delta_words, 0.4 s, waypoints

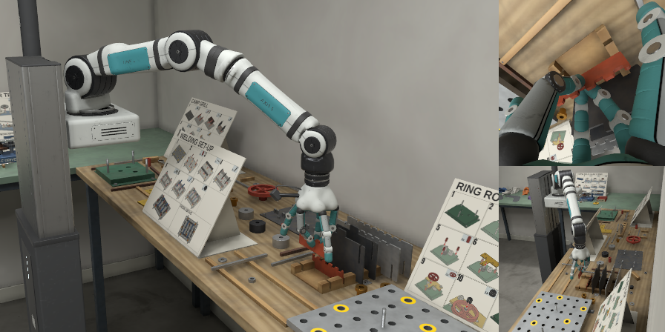R 164 547 1266, 1 100 0, 86 -1 51, 2, tips 0 -7 146, 90 -30 144, 6 7 147, -6 7 147, -90 -29 145. Base. Camera 654, 0 27 96, 100 -1 0

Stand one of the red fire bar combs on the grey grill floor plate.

R left 3 up 56 away 64 cw 12 close 2t500513492i499500500m491488490r509489491l501500500 B500500500
